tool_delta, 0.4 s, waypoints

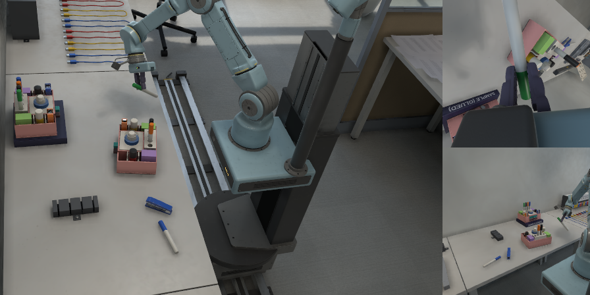R -124 1169 1556, 23 80 -56, 73 -52 -44, 14. Base. Camera 1313, 11 67 73, 99 -16 0

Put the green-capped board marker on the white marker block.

R445575529493472456486 B500500500
